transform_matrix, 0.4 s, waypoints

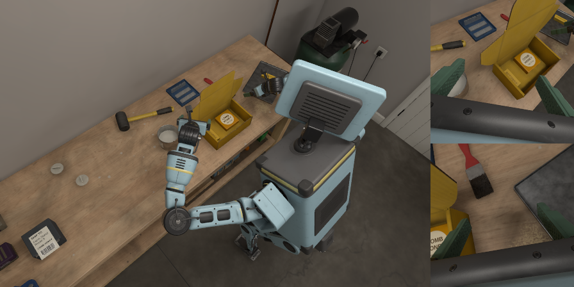R 553 -259 1005, 61 -3 -79, -6 -100 -1, 102. L 517 195 1177, 51 -61 -61, -77 -64 0, 110. Base. Camera -28 681 2234, 33 -38 -86, -67 -74 7
right matrix: 0.787 -0.064 0.614 0.553 -0.054 -0.998 -0.035 -0.259 0.615 -0.006 -0.788 1.005; gripper: 0.102
left matrix: 0.389 -0.769 0.507 0.517 -0.473 -0.639 -0.607 0.195 0.791 -0.004 -0.612 1.177; gripper: 0.110
base: 0.000 0.000 0.000

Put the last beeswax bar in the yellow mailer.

right matrix: 0.673 -0.524 0.522 0.578 -0.415 -0.852 -0.321 -0.350 0.612 -0.001 -0.790 0.996
left matrix: 0.383 -0.778 0.498 0.517 -0.477 -0.629 -0.615 0.195 0.791 -0.002 -0.612 1.177
